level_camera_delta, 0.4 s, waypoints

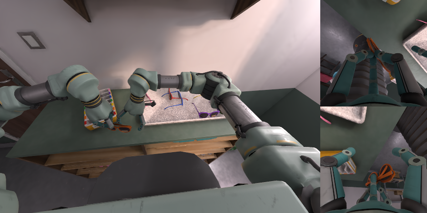R -144 462 300, -31 94 -14, -8 -17 -98, 96, tips 0 -56 147, 48 28 147, -49 27 147. L -233 425 258, 0 100 0, 19 0 98, 1, tips 0 10 146, 7 -4 145, -6 -5 145. Base. Camera 597, 0 75 66, 100 0 0

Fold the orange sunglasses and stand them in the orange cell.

R501501501500500500501t500500500i500500500m500501500 L501500501500500500499t500481489i495513493m505514493 B527502378
